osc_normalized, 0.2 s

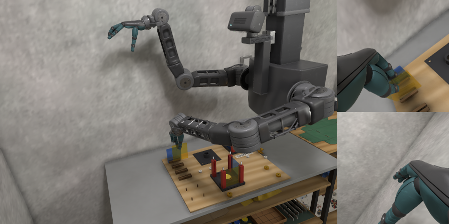R 666 -286 709, 59 -6 -80, 80 -7 59, 96, tips 15 -12 123, 21 106 124, 4 106 125, -13 107 122. L 469 -176 146, 1 0 -100, 8 100 0, 0, tips 15 -38 124, 24 -52 125, 7 -51 125, -10 -40 59. Base. Camera 808 879 830, -25 -88 -39, -94 31 -10

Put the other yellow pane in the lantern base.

[0.000, 0.000, 0.000, 0.000, 0.000, 0.000, -1.00, 0.000, 0.000, 0.000, 0.000, 0.000, 0.000, 0.000, 0.000, 0.000, 0.000, 0.000, 0.000, -0.157, 0.152, 0.136, 0.000, 0.000, 0.000, 1.00, 0.000, 0.000, 0.000, 0.000, 0.000, 0.000, 0.000, 0.000, 0.000, 0.000, 0.000, 0.000, 0.000, 0.000, 0.000]
